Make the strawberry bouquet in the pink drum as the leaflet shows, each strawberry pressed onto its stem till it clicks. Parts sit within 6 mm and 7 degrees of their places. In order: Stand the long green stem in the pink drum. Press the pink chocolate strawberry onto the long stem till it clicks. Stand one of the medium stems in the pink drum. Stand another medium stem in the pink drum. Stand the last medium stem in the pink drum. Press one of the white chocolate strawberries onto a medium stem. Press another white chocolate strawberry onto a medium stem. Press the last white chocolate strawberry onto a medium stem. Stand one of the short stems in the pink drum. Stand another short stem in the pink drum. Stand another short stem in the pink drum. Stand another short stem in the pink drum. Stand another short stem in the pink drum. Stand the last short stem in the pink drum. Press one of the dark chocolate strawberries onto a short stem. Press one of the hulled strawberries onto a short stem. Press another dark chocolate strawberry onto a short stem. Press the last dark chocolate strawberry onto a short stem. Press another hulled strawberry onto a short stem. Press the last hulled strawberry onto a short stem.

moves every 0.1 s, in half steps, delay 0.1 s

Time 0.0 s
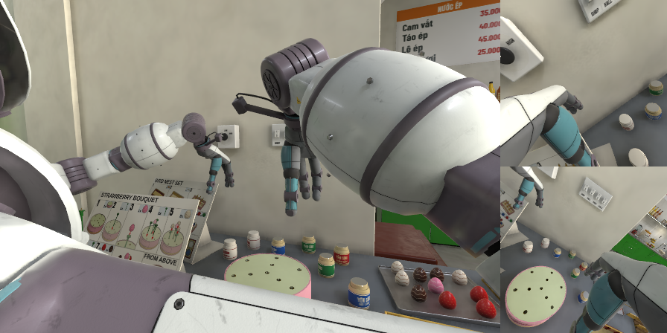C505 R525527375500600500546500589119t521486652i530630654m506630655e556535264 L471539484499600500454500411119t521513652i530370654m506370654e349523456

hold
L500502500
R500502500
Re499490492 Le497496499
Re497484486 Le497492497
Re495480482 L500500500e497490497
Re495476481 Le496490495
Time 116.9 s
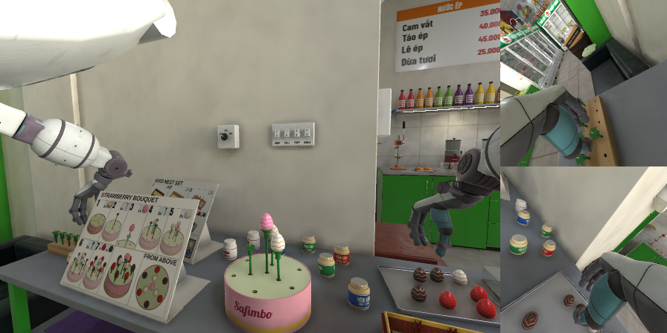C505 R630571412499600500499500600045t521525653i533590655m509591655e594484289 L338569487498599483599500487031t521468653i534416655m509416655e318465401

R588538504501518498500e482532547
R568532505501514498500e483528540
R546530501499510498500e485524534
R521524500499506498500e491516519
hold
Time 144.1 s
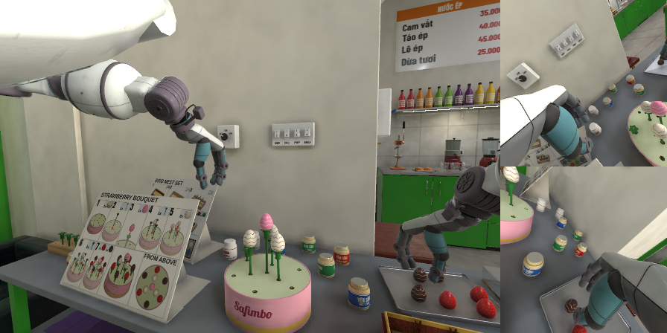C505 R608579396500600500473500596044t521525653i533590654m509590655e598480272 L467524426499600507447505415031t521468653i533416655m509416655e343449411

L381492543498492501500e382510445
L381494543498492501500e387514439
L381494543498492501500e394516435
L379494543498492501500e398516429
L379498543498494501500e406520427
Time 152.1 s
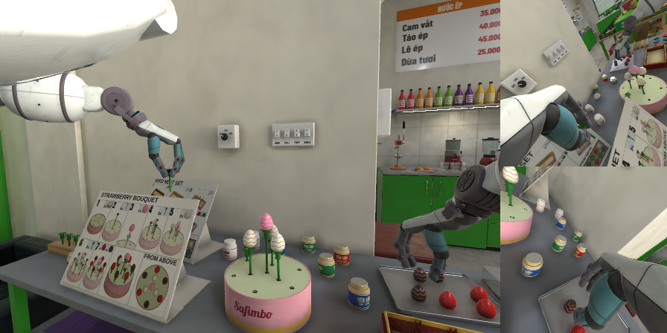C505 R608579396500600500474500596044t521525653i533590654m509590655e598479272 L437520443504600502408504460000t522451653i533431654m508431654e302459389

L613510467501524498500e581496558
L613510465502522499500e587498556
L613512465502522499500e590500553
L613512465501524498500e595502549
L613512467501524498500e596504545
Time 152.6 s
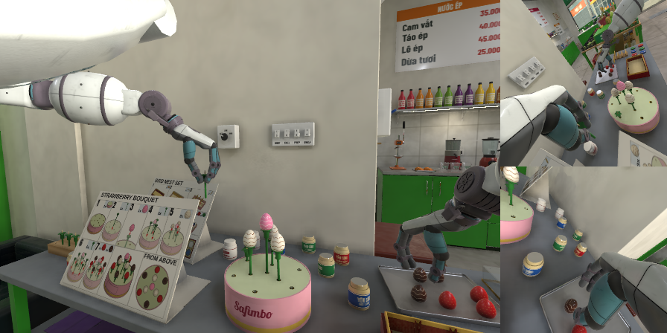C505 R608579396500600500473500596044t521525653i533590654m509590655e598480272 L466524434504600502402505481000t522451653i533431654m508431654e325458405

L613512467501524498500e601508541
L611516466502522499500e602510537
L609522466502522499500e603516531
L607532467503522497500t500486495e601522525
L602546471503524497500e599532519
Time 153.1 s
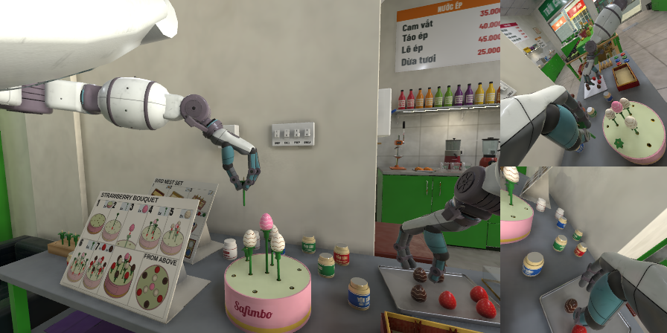C505 R608579396500600500473500596044t521525653i533590654m509590655e598480272 L496528425505600502400505502000t522451653i533431654m508431654e352460415

L590564472502524499500e596544514
L571582479502522499500e579556508
L550594486503520497500e559564504
L525598493503516497500e535566498
L508586498501510498500e518554497
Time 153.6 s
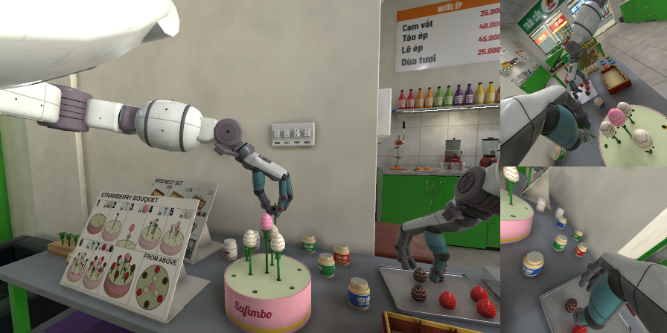C505 R608580396500600500473500596044t521525653i533590654m509590655e598480272 L516548419506600503403505523000t522451653i533431654m508431654e375472419

L500566500
L498552499
L500524500
L500506500
hold
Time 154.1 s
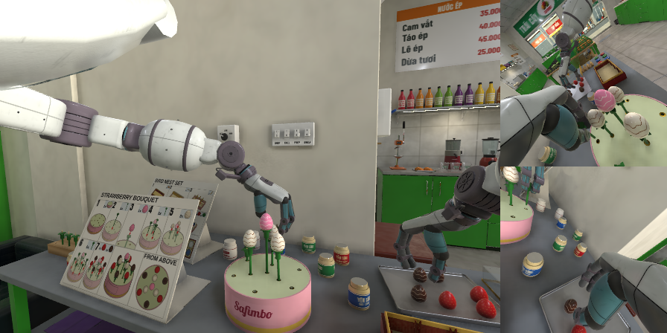C505 R608579396500600500473500596044t521525653i533590654m509590655e598480272 L516561419507600503404506526000t522451653i533431654m508431654e378482418

hold
hold
L501502502501500504500
L502504501500500508500
L502506501499500511500
L502506501499500511500
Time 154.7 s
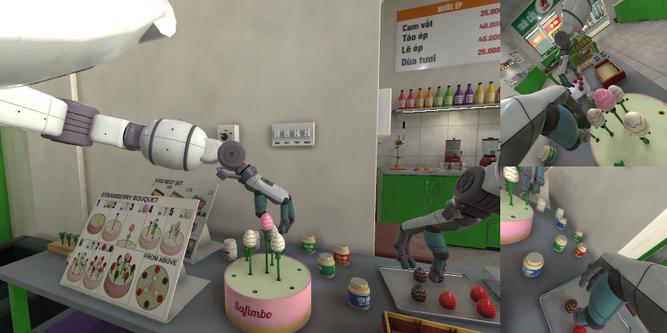C505 R608579396500600500473500596044t521525653i533590654m509590655e598480272 L516562419505600503403504525000t522451653i533431654m508431654e380481418

L502508501t499487495m500508496
L500510500499500502500
L498512501
L500510500
L502510499
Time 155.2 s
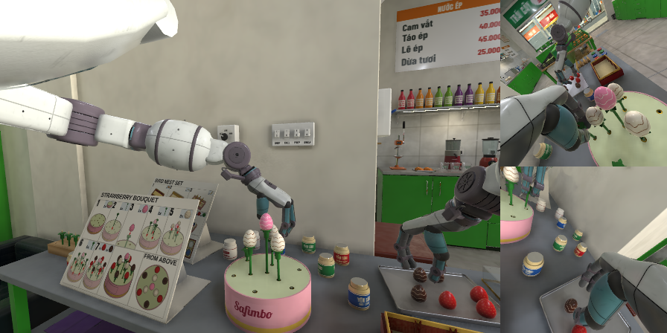C505 R608579396500600500473500596044t521525653i533590654m509590655e598480272 L516564419499600502403499526000t522451652i533431654m508431654e383481418

L500512500
L500512500
L500500500
hold
hold
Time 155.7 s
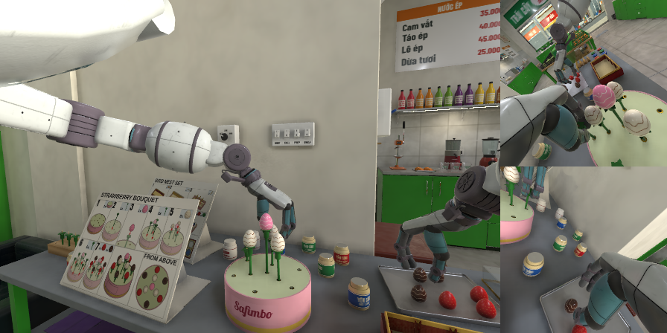C505 R608579396500600500473500596044t521525653i533590654m509590655e598480272 L516565419500600502403499526000t521451652i533432654m508431654e383482418

hold
hold
hold
L500498500502500499500
L498494501503500495500
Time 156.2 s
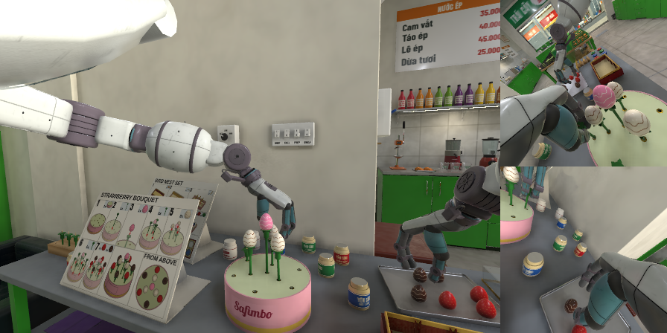C505 R608579396500600500473500596044t521525653i533590654m509590655e598480272 L516565419500600502403499526000t521451652i533432654m508431654e383482418

L498494501503500495500
L498502501
L500508500
L500512500
L502512499
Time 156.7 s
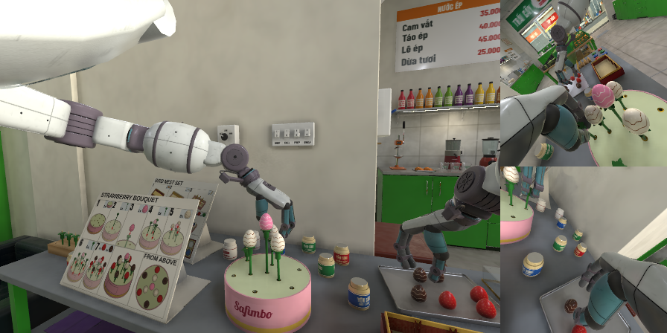C505 R608579396500600500473500596044t521525653i533590654m509590655e598480272 L516565419502600504403501526000t521451652i533432654m508431654e381483418

L500512500
L500512500
L500512500
L500512500
L500512500
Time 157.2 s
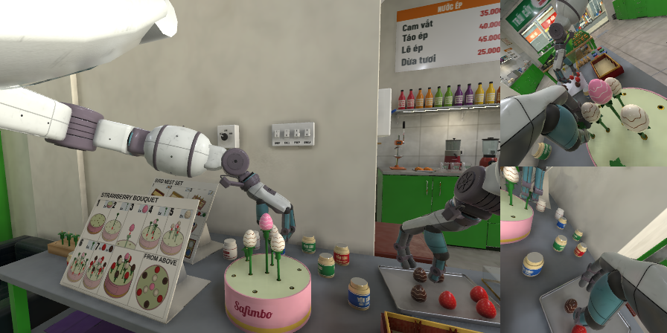C505 R608579396500600500473500596044t521525653i533590654m509590655e598480272 L516568419502600504403501526000t521451652i533432654m508431654e382485418

L500512500
L500512500
L500510500
L500510500
L500512500
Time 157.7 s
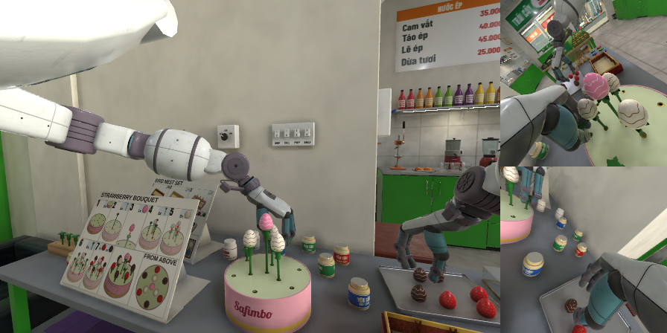C505 R608579396500600500473500596044t521525653i533590654m509590655e598480272 L516571419502600504403501526000t521451652i533432654m508431654e382487417

L500512500e502500499
L500512500
L500512500
L499514498
L499514498
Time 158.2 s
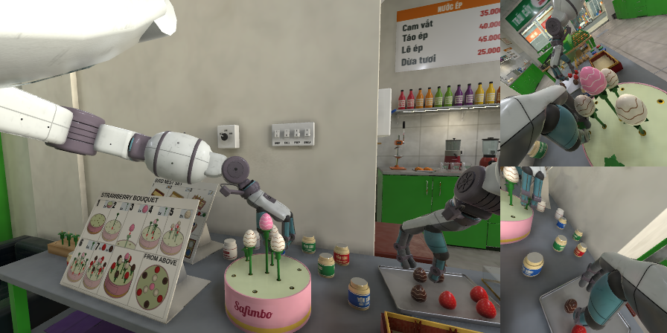C505 R608579396500600500473500596044t521525653i533590654m509590655e598480272 L516574419502600503403501526000t521451652i533432654m508431654e383488417

L502510499
L500500500
hold
hold
hold
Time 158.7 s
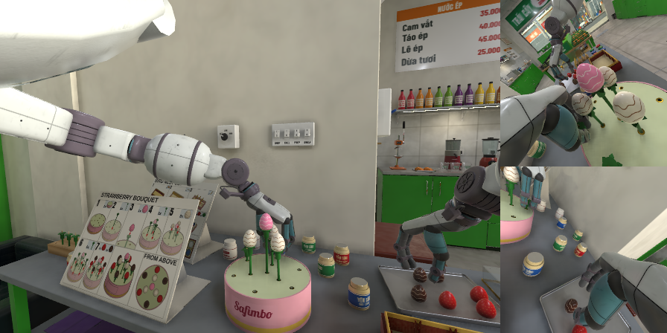C505 R608579396500600500473500596044t521525653i533590654m509590655e598480272 L516575419502600504403501526000t521452652i533432654m508431654e383489417

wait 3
L502502499t500494498i499503499m500503498
Lt500501500i500499500m500500501
Lm500499500
Li500499500m500499500
L500504500t500500499i500499500m500499500
L500500500t500501500i500498500m500498500
L500490500t500506500i500493500m500493500
L500478500t500511500i500488500m501488500
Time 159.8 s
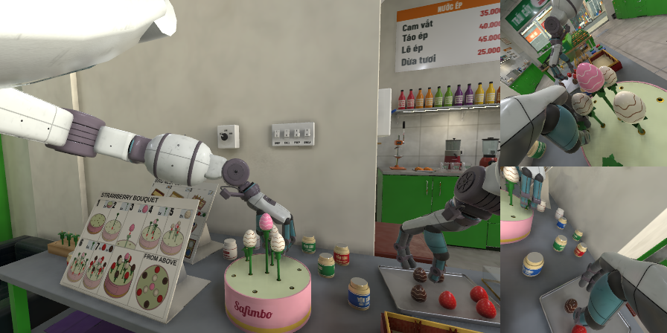C505 R608579396500600500473500596044t521525653i533590654m509590655e598480272 L516575419502600504403501526003t522454652i533430654m508430654e383489417

L500464500t500513500i500485500m501485500
L498454501t500509501i500491501m501491501
L495440504i500497501m500497501e487464506
L485428506e477456507
L465420514500498500500e456454505
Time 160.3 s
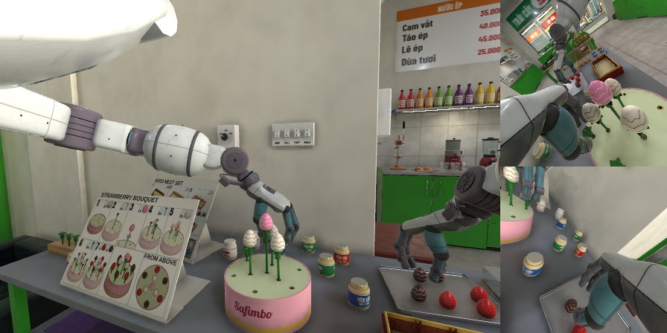C505 R608579396500600500473500596044t521525653i533590654m509590655e598480272 L516565419502600504403501526032t521467653i533415654m509415654e381483418

L440418524500496500500e434456500
L418430532498496501500e415464495
L400450537498496501500e405476490
L393470539498496501500e400486485
L389480542498496501500e401492481
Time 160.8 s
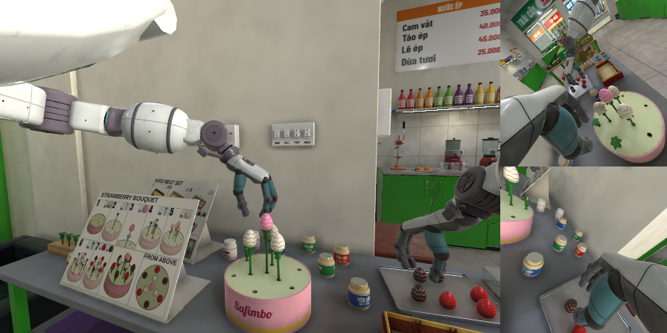C505 R608579396500600500473500596044t521525653i533590654m509590655e598480272 L499547426502600504403501523031t521468654i533417655m509416655e363473417

L387490543498496501500e404498476
L387494543498496501500e406500471
L386496545499496502500e411500467
L387496543499496502500e417500466
L387498543499496502500e419500465
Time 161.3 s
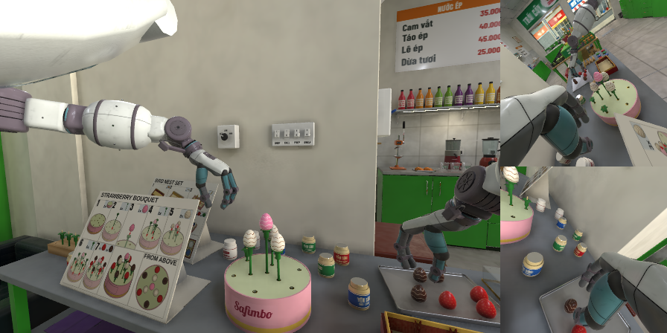C505 R608579396500600500473500596044t521525653i533590654m509590655e598480272 L470543437502600504402502519031t521468654i533417655m509416655e337472410

L387498543499496502500e422500462
L389496542498494501500e428500460
L389492542498494501500e432496459
L387498543e439498461
L387498543499496502500e443500460
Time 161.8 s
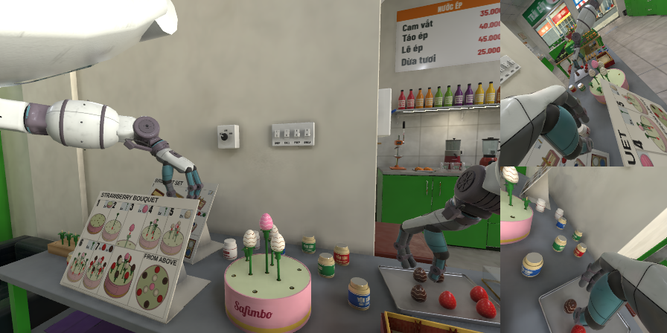C505 R608579396500600500473500596044t521525653i533590654m509590655e598480272 L440542448502600503401502515031t521468654i533417655m509416655e316472400

L388494545499496502500e447498461
L387494543499496502500e454496463
L387498541499496502500e456498465
L389494542498494501500e461496467
L389498542e466498468
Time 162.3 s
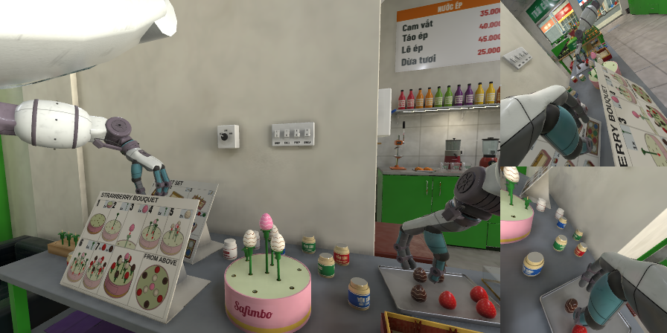C505 R608579396500600500474500596044t521525653i533590654m509590655e598480272 L407540460502600502401501511031t521468654i533417655m509416655e300471388

L389496542499496502500e471496473
L387494543501496502500e477496478
L389498542499496502500e482498482
L389494542499494502500e485498484
L389498542e491500490
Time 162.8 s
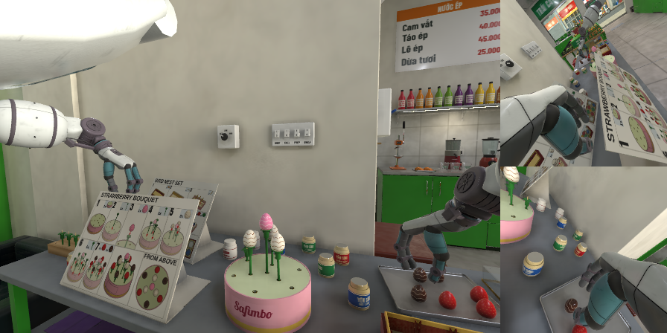C505 R608579396500600500473500596044t521525653i533590654m509590655e598480272 L380539470502600501400502507031t521468654i533417655m509416655e295471382

L387502543501496502500e491500490
L389510542501496502500e498502499
L393524541499494502500e506508505
L401538539e512512511
L416564533501496502500e515518516
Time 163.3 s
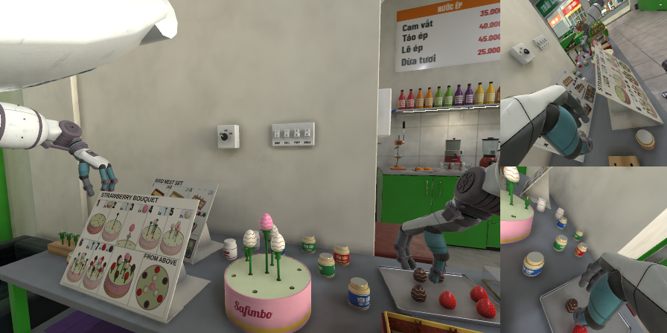C505 R608579396500600500473500596044t521525653i533590654m509590655e598480272 L351541481501600500400501503031t521468654i533417655m509416655e293472381

L434586525501496502500e520528519
L463594517501496502500e521530517
L486594508
L496584501
L502558499
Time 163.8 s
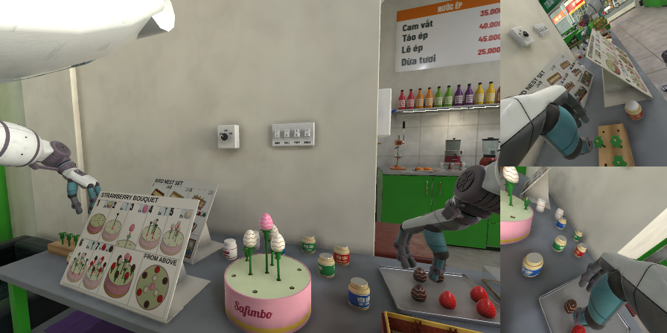C505 R607579396500600500473500596044t521525653i533590654m509590655e598480272 L336565487501600499400501500031t521468654i533417655m509416655e300481386

L502530499
L502512499
hold
hold
L502516501
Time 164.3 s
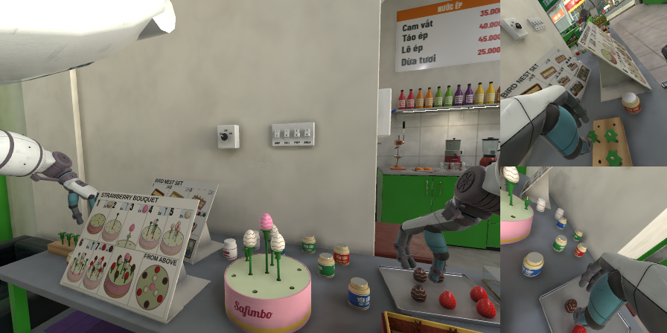C505 R608579396500600500473500596044t521525653i533590654m509590655e598480272 L336570487501600500400501500031t521468654i533417655m509416655e300482386

L502534501
L502548501
L501550502t500496500i500502500m500502500
L501544502t500493500i500505500m500505500e513514511
L500534500m500505500
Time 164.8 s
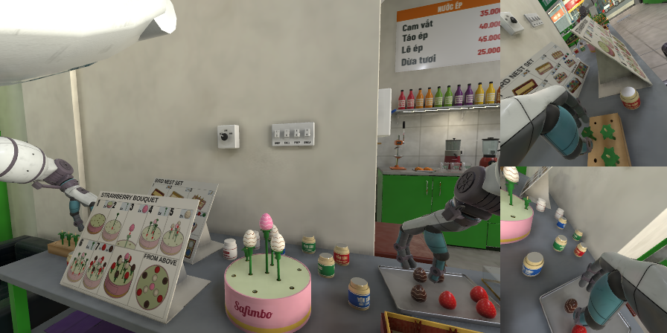C505 R608579396500600500473500596044t521525653i533590654m509590655e598480272 L337579487501600500400501500030t521467654i533417655m509416655e303486388

L500518500t500494500i500505500m500505500
L500508500t500495500i500505500m500505500
Lt500495500i500505500m500505500
Lt500495500i500505500m500505500
Lt500495500i500505500m500505500
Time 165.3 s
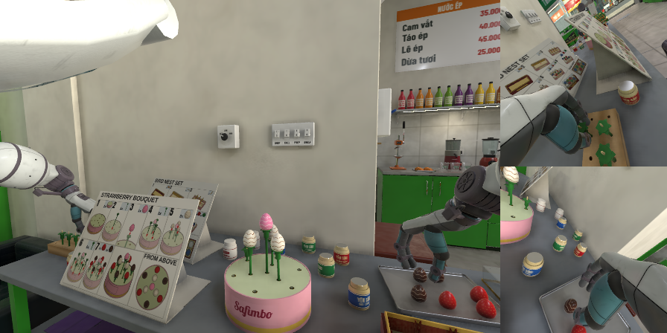C505 R608579396500600500473500596044t521525653i533590654m509590655e598480272 L337584487501600500400501500011t522457654i533425655m509425655e305488389

Lt500495500i500505500m500505500
Lt500499500i500506500m500505500
Li500501500m500506500
Lt500494498i500503499m500502499
Lt501486496i499505498m500503498
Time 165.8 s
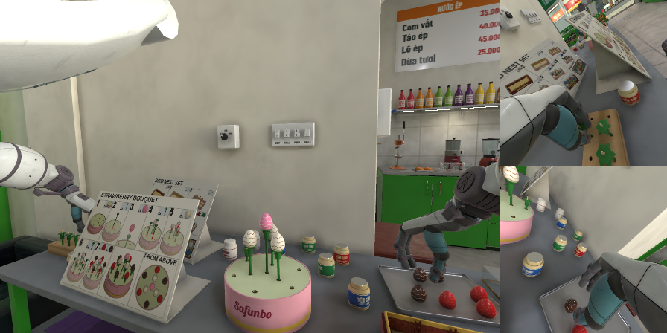C505 R608579396500600500473500596044t521525653i533590654m509590655e598480272 L337584487501600500400501500005t521456654i534430655m509431655e305488389

Lt501483495i499506498m500504497
Lt502485495
L502498499i498507498m499506497
L502484499
L502468499
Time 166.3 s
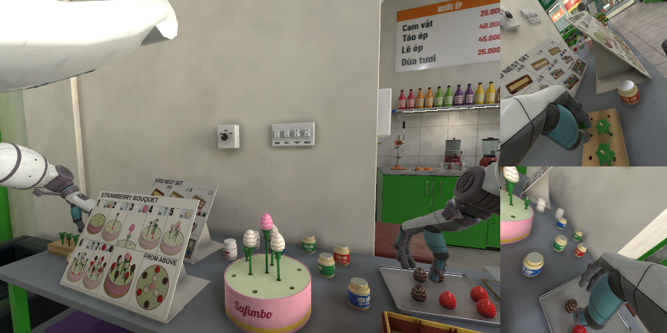C505 R608579396500600500473500596044t521525653i533590654m509590655e598480272 L337584487500600500400500500001t521452653i534430655m509431655e305488389

L500448500t502484495i498508497m500507497
L499438498
L499428498
L498422499498498501500e482464489
L500406500500496500500e477458486
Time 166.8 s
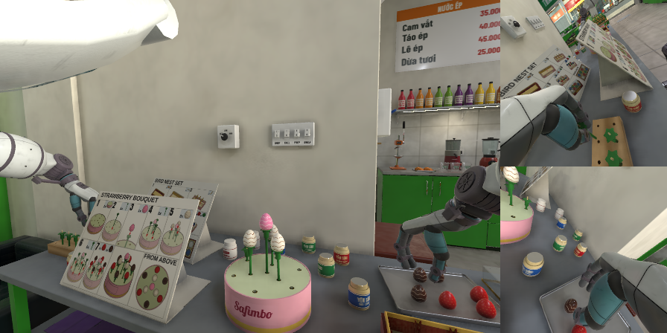C505 R608579396500600500474500596044t521525653i533590654m509590655e598480272 L337570487500600500400500500001t521452653i534431655m509431654e300482386

L501392502500494500500e475458480
L499390498500488500500e471462477
L504386499500484500500t502483494i498509496m499508496
L518390491500482500500
L539394483500480500500
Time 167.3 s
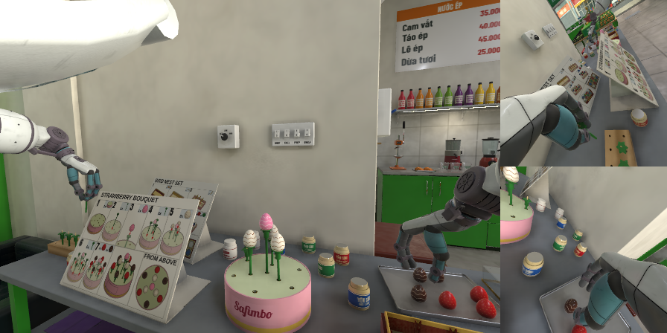C505 R608579396500600500473500596044t521525653i533590654m509590655e598480272 L337540487499600501401499490000t521452653i533431655m509431654e292470379

L564416471500480500500
L588436460499480498500
L605462453499480498500e480486475
L615478450502480499500e483488478
L619492449502480499500e490492486
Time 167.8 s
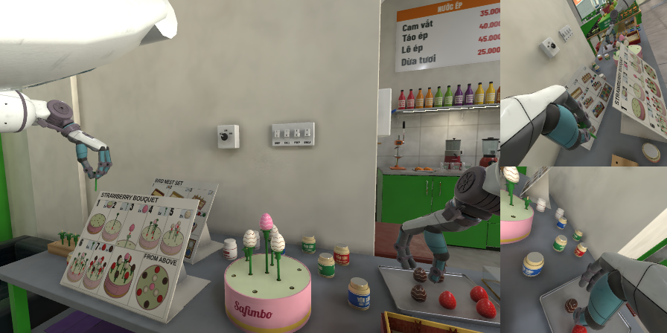C505 R608579396500600500473500596044t521525653i533590654m509590655e598480272 L355523479499600501404499473000t521451653i534430654m508432654e286467372

L617504445499478498500
L618502447501478498500
L618506447501480498500
L618508447499480498500
L620506447499480498500e523494529
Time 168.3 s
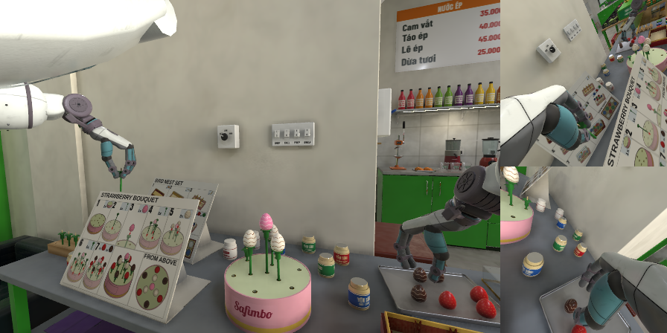C505 R608579396500600500473500596044t521525653i533590654m509590655e598480272 L386522465498600502411499455000t521451653i534430654m508432654e286466372

L620506447501480498500e529492535
L618506447502480499500e537494543
L618506447502478499500e548498551
L618502447501478498500e558496556
L618506447499478498500e566498562
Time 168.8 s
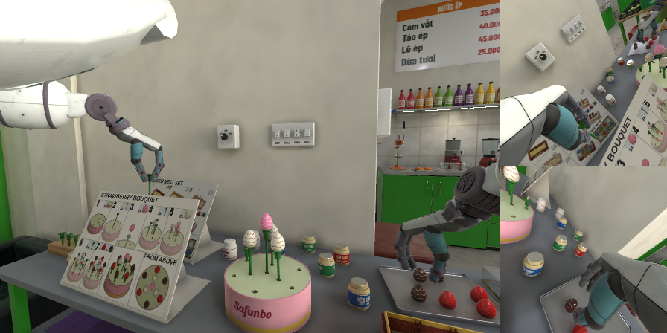C505 R608579396500600500473500596044t521525653i533590654m509590655e598480272 L417524451498600502421500438000t521451653i534430654m508432654e295465383

L618510447500480500500e580502568
L618504447502480499500e591502570
L618502447502478499500e601500569
L617508445502478499500e614502569
L620504447502480499500e623500566
